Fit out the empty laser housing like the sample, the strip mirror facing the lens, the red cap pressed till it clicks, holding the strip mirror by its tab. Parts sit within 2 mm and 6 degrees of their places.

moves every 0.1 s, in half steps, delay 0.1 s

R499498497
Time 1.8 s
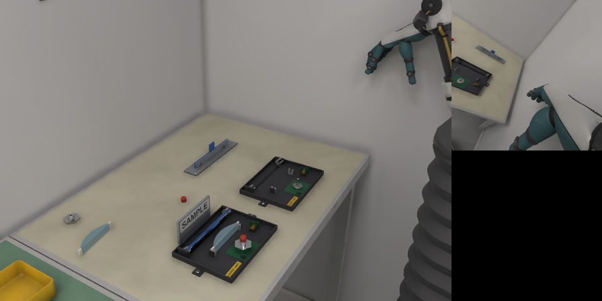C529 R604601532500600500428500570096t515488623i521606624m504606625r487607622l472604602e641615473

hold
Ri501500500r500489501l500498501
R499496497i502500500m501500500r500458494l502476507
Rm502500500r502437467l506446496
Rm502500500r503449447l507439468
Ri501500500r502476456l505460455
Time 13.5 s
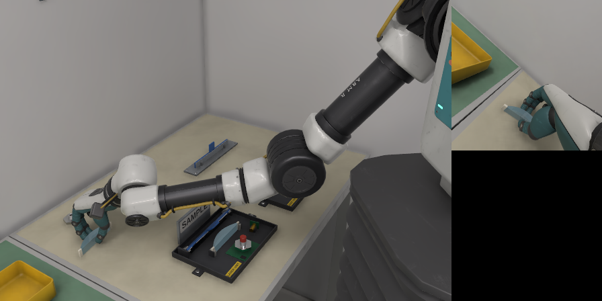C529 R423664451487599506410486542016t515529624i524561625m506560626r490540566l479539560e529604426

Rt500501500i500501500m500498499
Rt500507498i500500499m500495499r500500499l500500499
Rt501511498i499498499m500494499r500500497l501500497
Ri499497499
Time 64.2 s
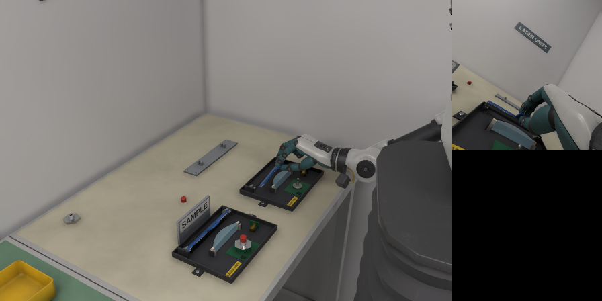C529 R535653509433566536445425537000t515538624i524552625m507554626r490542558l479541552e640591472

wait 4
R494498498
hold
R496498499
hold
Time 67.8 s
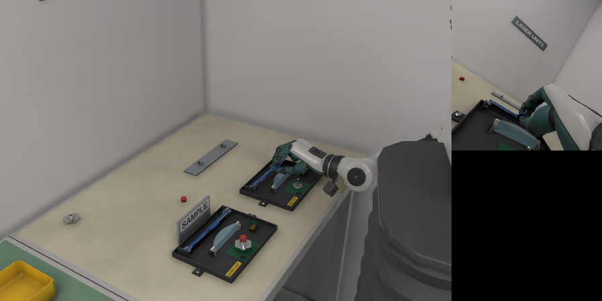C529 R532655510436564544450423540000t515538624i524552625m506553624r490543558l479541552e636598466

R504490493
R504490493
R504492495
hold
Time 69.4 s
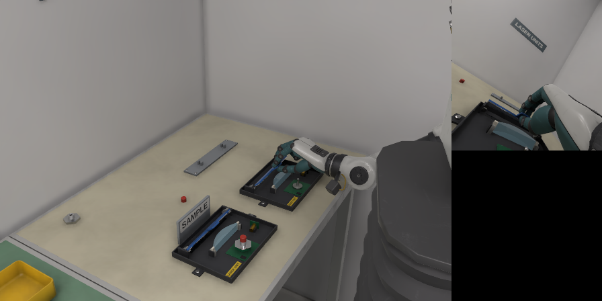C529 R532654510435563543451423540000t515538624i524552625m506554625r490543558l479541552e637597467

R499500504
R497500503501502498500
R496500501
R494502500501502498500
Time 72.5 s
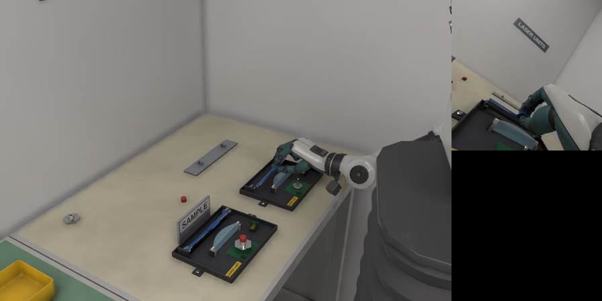C529 R533655509437564543448423538000t515538624i524553626m507554625r490543558l479541552e638597467

R496500501
R499500504
R499500504
R496500501503502499500
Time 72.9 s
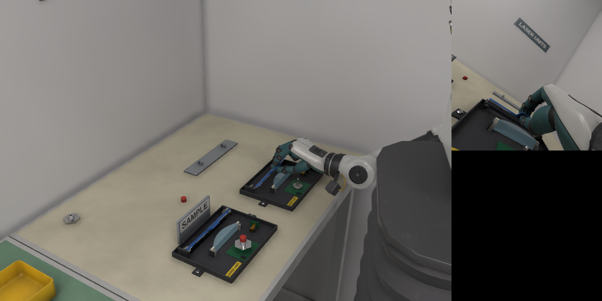C529 R532655510437564543447424537000t515538624i524553626m507554625r490543558l479541552e637597468

R492502500
R492504500503504499500
R492502500503504499500
R492502498503504497500
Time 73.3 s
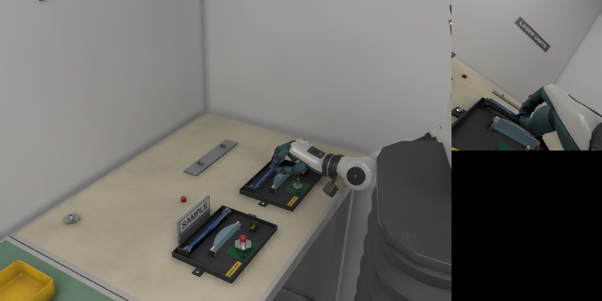C529 R531656511438564545448423537000t515538624i524553626m507554625r490543558l479541552e636599466

hold
hold
hold
Rt502507498
hold
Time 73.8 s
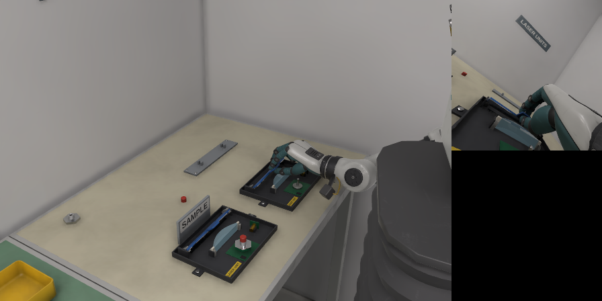C529 R531657511440564547447424537000t515538624i524553626m507554625r490543558l479541552e635599465

hold
R499496497
hold
R498496499499502502500
hold
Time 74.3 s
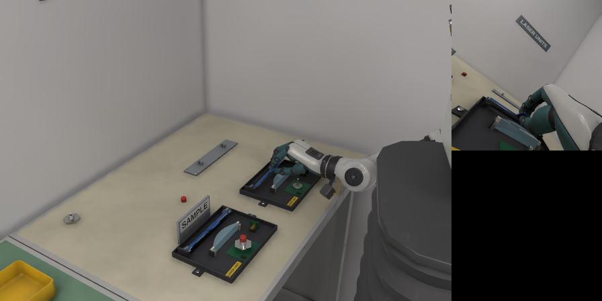C529 R531656511439564547447423537000t515538624i524553626m507554625r490543558l479541552e636599465

hold
hold
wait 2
R494498498499502497500
R492502500498502493500
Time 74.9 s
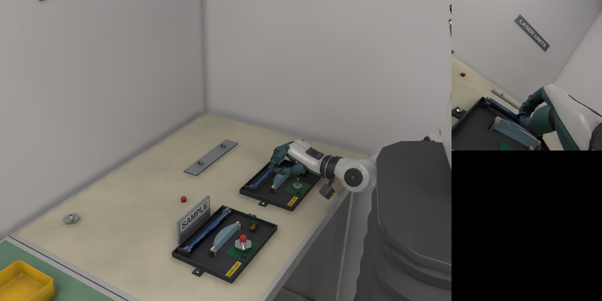C529 R531656511440564547448423538000t515538624i524553626m507554625r490543558l479541552e635600465

R491504501497502491500
R491502501495502490500
R491502501495500490500
R493502502495500490500
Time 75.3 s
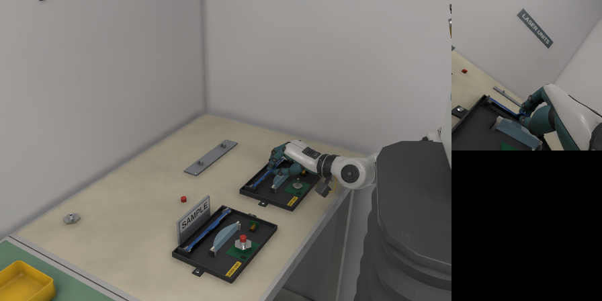C529 R529658511444569546444428541000t515538624i524553626m507554625r490543558l479541552e635600465

R493502502495500490500
R494500500496500492500
hold
hold
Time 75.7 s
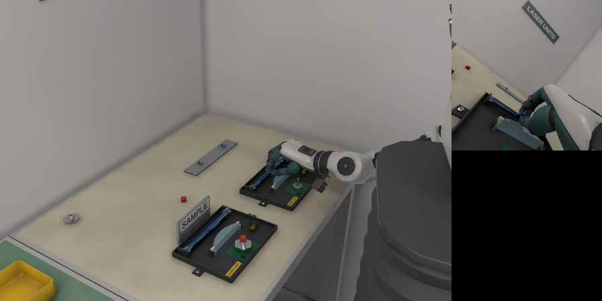C529 R529658512448574544440433543000t515538624i524553626m507553625r490543558l479541552e634600465

hold
hold
hold
Rt500504499i499498499m500498499
Rt501500500i500499500m500499500
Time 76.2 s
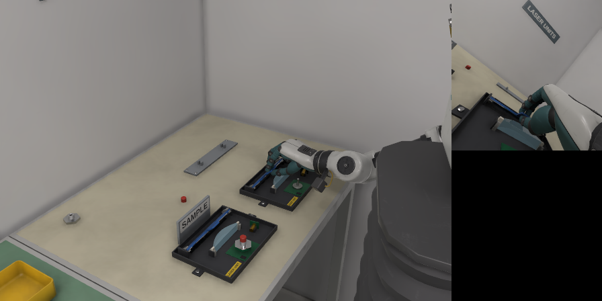C529 R529658512448574543440433543000t515538624i524553626m507553625r490543558l479541552e634600465

Rt500498500i500502500m500502500
Rt500496500i500505500m500505500
Rt500494500i501511501m500507500r500500502l500499502
Rt500494500i500507500l500498503
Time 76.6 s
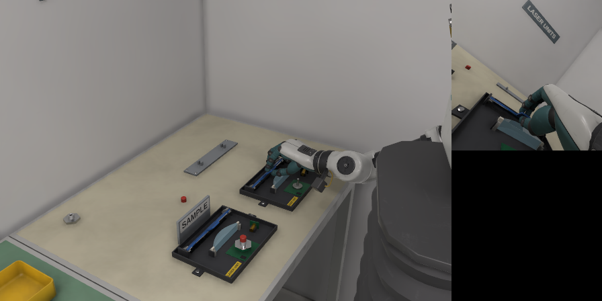C529 R529658512448574543440433543003t515537624i524555626m507555625r490543558l479541552e634600465

Rt500493501i500503500r500497504l501498503
Rt500492501r500498504l501498503
Rr500500503l501499503
Rt499491502r500501503l500500502
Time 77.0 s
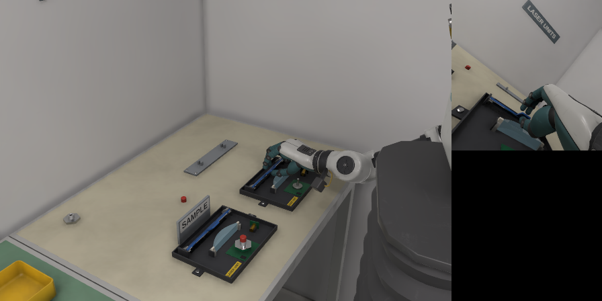C529 R528658512448574543440433543010t515535623i524561626m507561625r490540562l479539556e634600466

R501498498t499491502i500499500r500500502l500500502
R501496498t499490502r500500502
R501496498l500500502
R501496498t500491502r500499501
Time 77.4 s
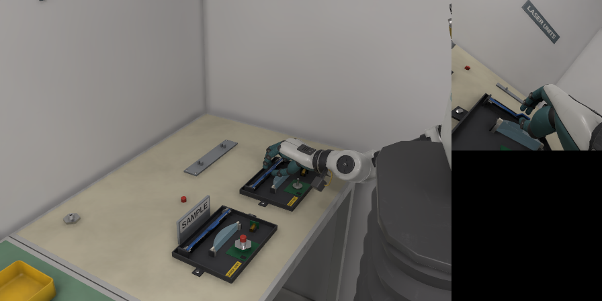C529 R528658512448574543440433543012t515533624i524560626m507561625r490541565l479538559e635600466

R503492497r500499501
R508490494
R511482491t499493501
R517474486
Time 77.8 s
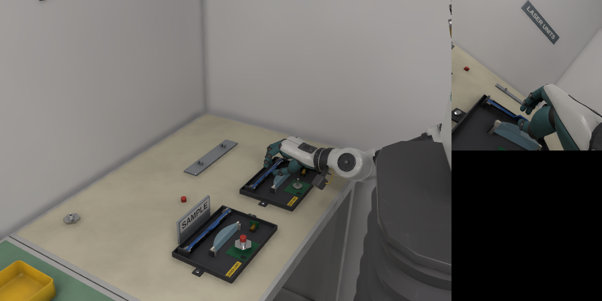C529 R529656511448574543440433543015t516530625i524560626m507561625r490540566l478539560e637598466

R516458484t499500500
R506444489501500498500t500507499
R492436493499500497500t500508499
R478438497499500496500
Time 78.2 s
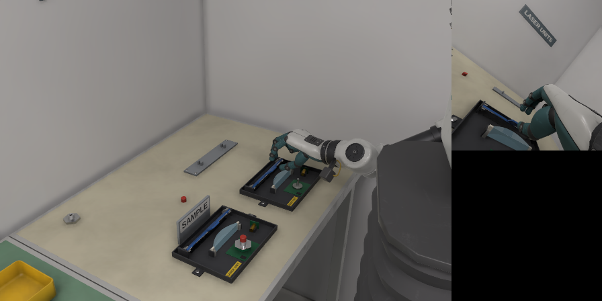C529 R532647509449575543439433543016t515529625i524560626m507561625r490540566l478539560e642592469

R467444498499498496500
R460450500497498495500
R458458499
R456464499499500496500
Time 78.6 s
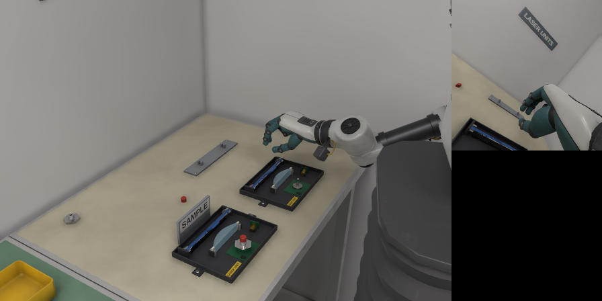C529 R525636509451577541437436544013t515533625i524560626m507561625r490540566l478539560e639592471

R458472499499498496500
R460476500499498496500
R463478499499500496500
R461478498499500496500
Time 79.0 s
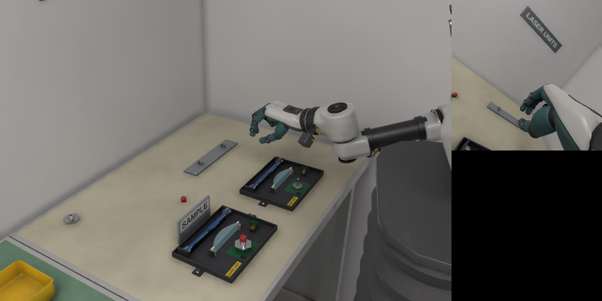C529 R517631510453579540434439544013t515533625i524560626m507561625r490540566l478539560e633599468

R461480498499498496500
R458482499497498495500
R456482499
R451480495499498496500
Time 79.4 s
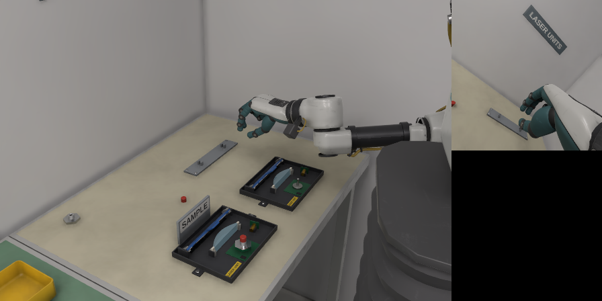C529 R510628510455581538432441544013t515533625i524560626m507561625r490540566l478539560e627604465

R447482494498498493500
R441480494498498493500
R431480493498498493500
R417478491496498492500
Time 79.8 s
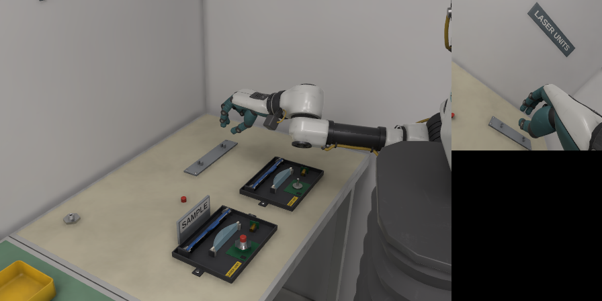C529 R497624509458583536429445544013t515533625i524560626m507561625r490540566l478539560e607612457

R406478485495496490500
R397480482495496488500
R396484478493496487500
R395484475493494489500
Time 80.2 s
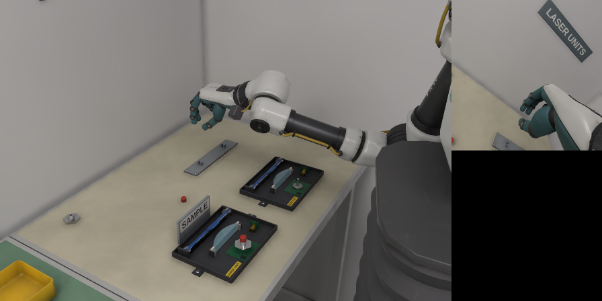C529 R477621506464588531424452545013t515533625i524560626m507561625r490540566l478539560e580613450

R396486471493494489500
R397490468493494489500
R400494464493496489500
R405498464493496489500
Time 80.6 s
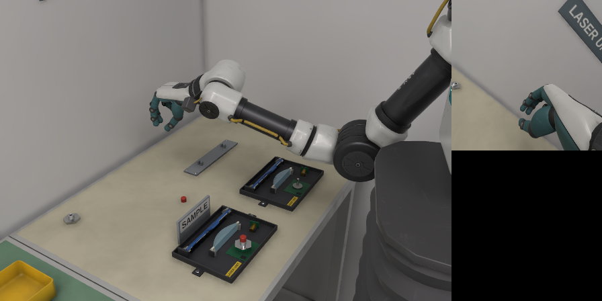C529 R455619500470592524419462544013t515533625i524560626m507561625r490540566l478539560e555605444

R411500464495494490500
R421502465495494490500
R432506468495496490500
R442508471494496492500
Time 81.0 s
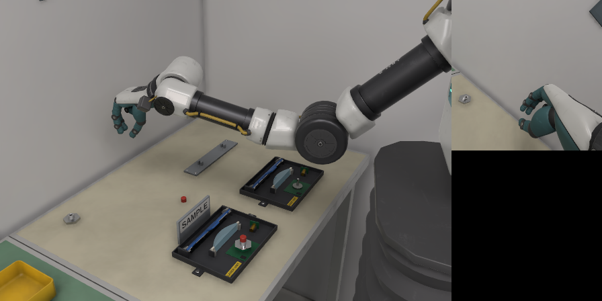C529 R438620494476595520415470543013t515533625i524560626m507561625r490540566l478539560e542595442

R452508472494496494500
R465508478495498494500
R476504484
R487502488498498499500
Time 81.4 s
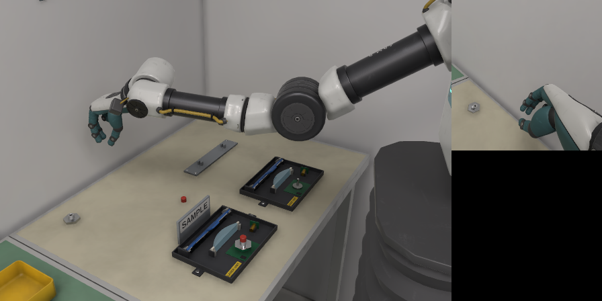C529 R427623489482597515412477542013t515533625i524560626m507561625r490540566l478539560e531582441

R494500492
R499496496500500500500
hold
hold
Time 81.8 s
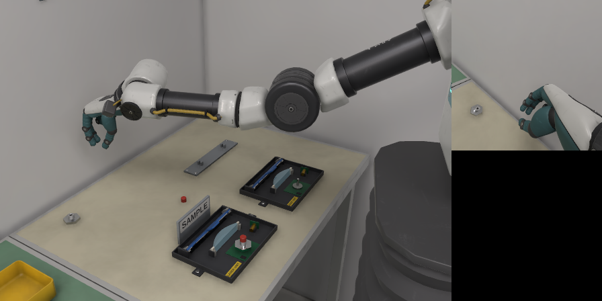C529 R425624487482597514412478541013t515533625i524560626m507561625r490540566l478539560e529579441

hold
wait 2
R505496497
hold
hold
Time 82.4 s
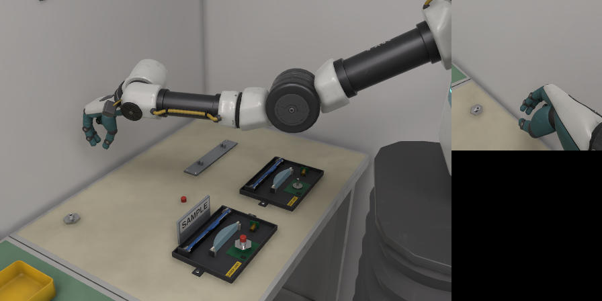C529 R425624487482597514412478541013t515533625i524560626m507561625r490540566l478539560e529580441

hold
R503494499
hold
R503494497e499504502
R501494496e497510501
Re497514501
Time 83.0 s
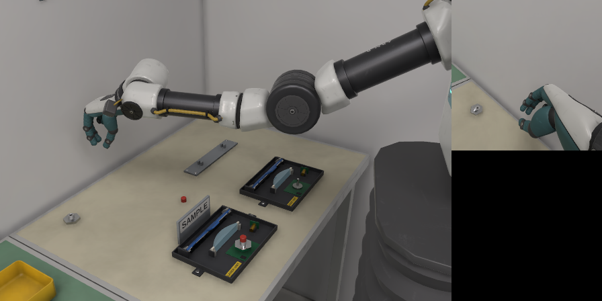C529 R425624487482597514412478541013t515533625i524560626m507561625r490540566l478539560e530581441

Re497518501
Re497520501
Re497522501
R503492499e497524501
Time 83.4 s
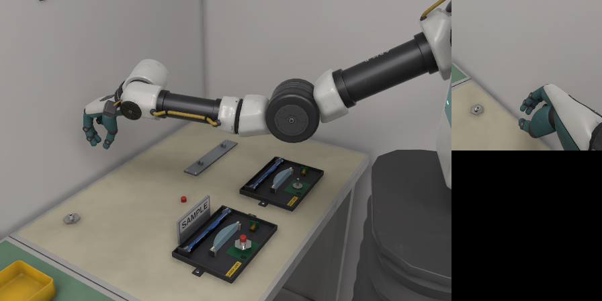C529 R425624487482597514412478541013t515533625i524560626m507561625r490540566l478539560e529586441

Re495528503
Re495530503
Re493532502
Re493532502
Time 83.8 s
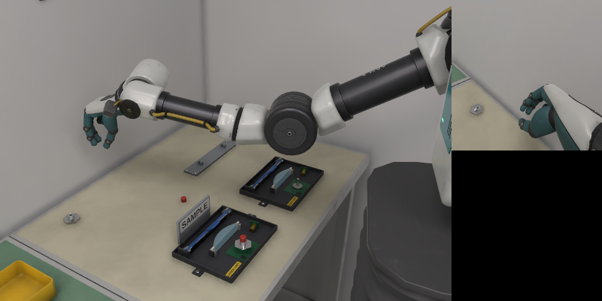C529 R425623487482597514412478541013t515533625i524560626m507561625r490540566l478539560e529592441

Re491536501
Re491536503
Re489536503
Re489534503
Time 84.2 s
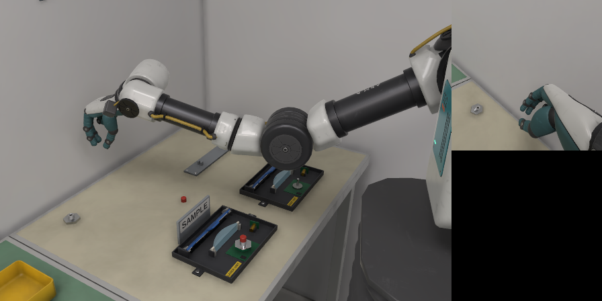C529 R425624487482597514412478541013t515533625i524560626m507561625r490540566l478539560e528599441

R501492496e489534503
Re486534504
Re486534504
Re486534506
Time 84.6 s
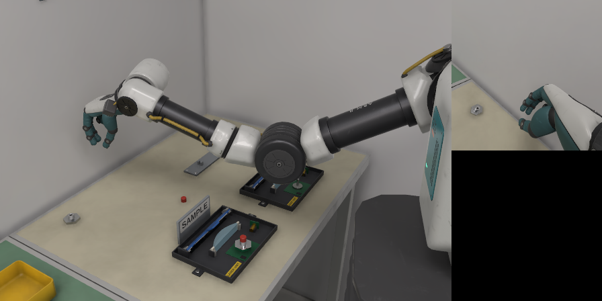C529 R425623487482597514412478541013t515533625i524560626m507561625r490540566l478539560e524609441

Re486532506
Re484532505
Re484532505
R503496499e484532505
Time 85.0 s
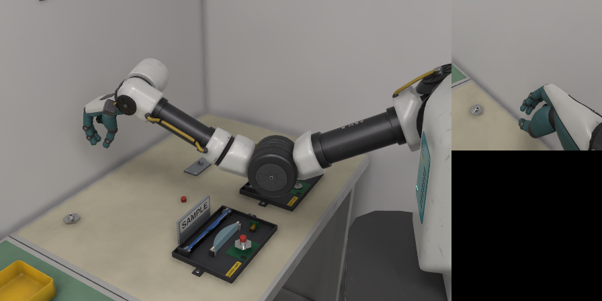C529 R425623487482597514412478541013t515533625i524560626m507561625r490540566l478539560e521616442

Re484530505
Re482528505
R503496497e481528507
Re481528507
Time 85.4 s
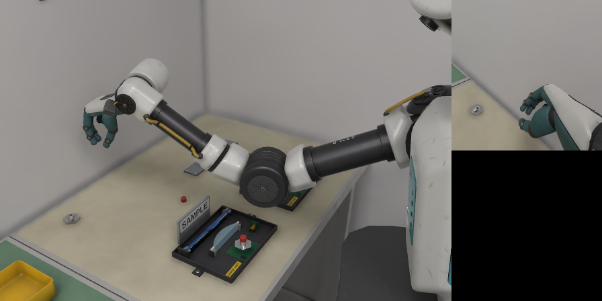C529 R425623487482597514412478541013t515533625i524560626m507561625r490540566l478539560e517623443

Re479528506
Re479528506
R501498498e479526506
Re479524506
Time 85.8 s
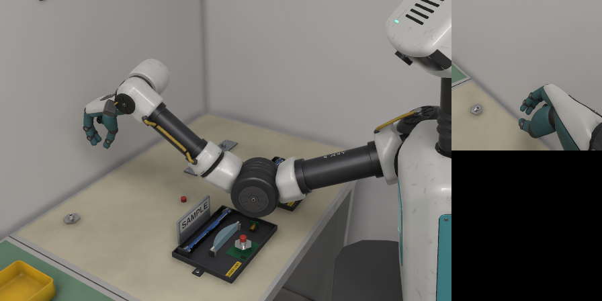C529 R425623487482597514412478541013t515533625i524560626m507561625r490540566l478539560e513629444

R503498497e484520505
Re486516504
Re488512505
hold
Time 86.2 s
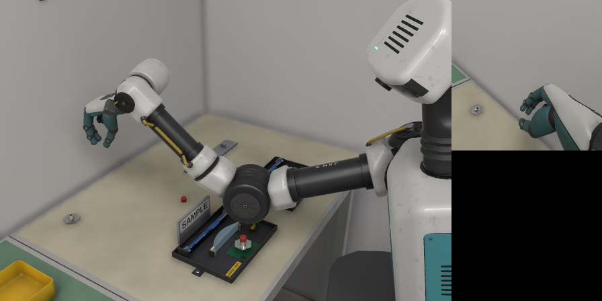C529 R425623487482597514412478541013t515533625i524560626m507561625r490540566l478539560e510633445

R501500498e492508504
Re492508504
R501506498
hold
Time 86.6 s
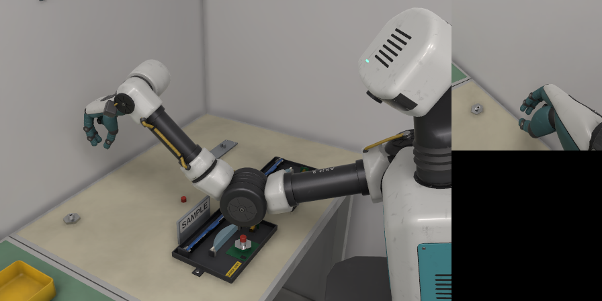C529 R425624487482597514412478541013t515533625i524560626m507561625r490540566l478539560e508634445

hold
R503500497
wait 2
Ri500502500m499499500
Rt500491502i499512502m499494496
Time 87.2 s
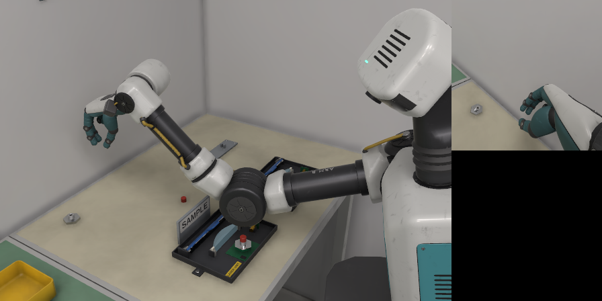C529 R425623487482597514412478541013t515533625i524560626m507561625r490540566l478539560e508634445

Rt500476502i498528502m498482477
Rt500465500i495536499m499484461
Rt501466497i492532496m500490460
Rt500476496i494520496m501500473
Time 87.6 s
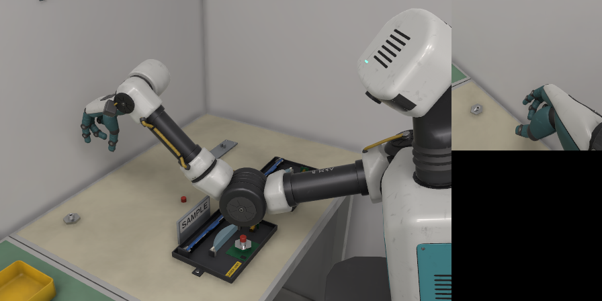C529 R425623487482597514412478541038t515512627i522586628m505544603r490540566l478539560e508634445

Rt500487497i496509497m501501487
hold
hold
hold
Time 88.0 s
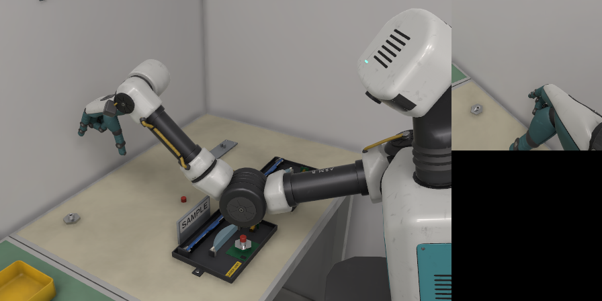C529 R425623487482597514412478541070t515488623i515602625m506543575r490540566l478539560e508634445

hold
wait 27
R497498495t501515502i500491501
R492500491499498497500t501517500i500489501
R481506486497498497500t500516497
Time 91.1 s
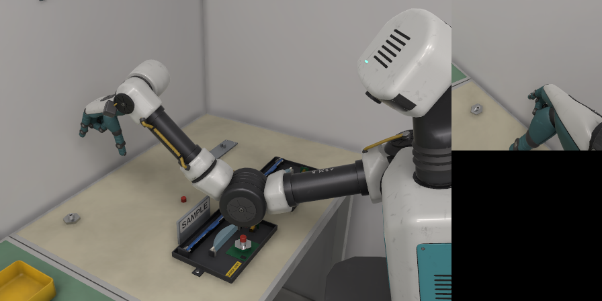C529 R425624487482597514412478541059t515495624i515595627m506543575r490540566l478539560e508634445

R471512478497498495500t500510491i500497498
R457524470496496492500t500512484i499495491
R449534463493494489500t501510486i500491486
R448552458491494489500t501512491i501490483
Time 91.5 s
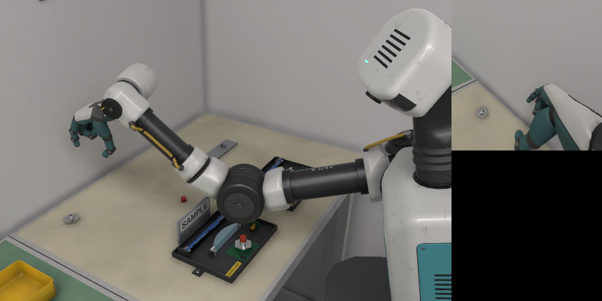C529 R417629482487599510410484540036t516513612i515586622m506543575r490540566l478539560e506628442

R452568458490494491500t501510497i502490489
R461580463492494491500t501511499i501490495
R472578470494496494500t500502499i501490499
R484572478495498496500t500504500i500495500
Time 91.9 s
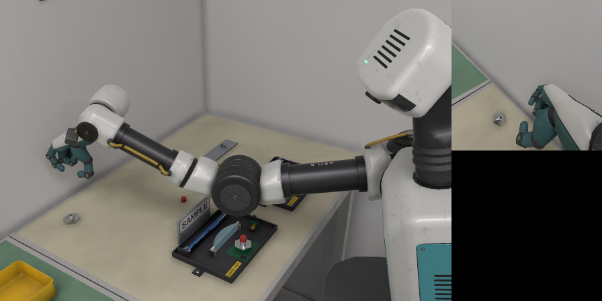C529 R408644474495600503407494536017t517526607i517572608m506543575r490540566l478539560e504623440

R492566485497498497500i500495500
R499552491t499496500i500498499m500500499l501501499
R500538494t500499500i500497500l501500500
R501526496t500498499
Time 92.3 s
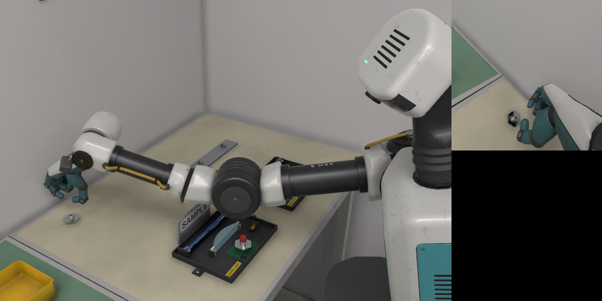C529 R406656472497600501407497535013t517527607i517567608m506543574r490540566l479539560e505625439

R503518499t501503499i501497499m500500498r500500498l500500499
R503512499t500501500i500499500m500500501r500501500l500501500
R503508499t500503500i500497499m500500499r500500499l500500499
R503502497t500501500i500499500m500500501r500500501l500500501
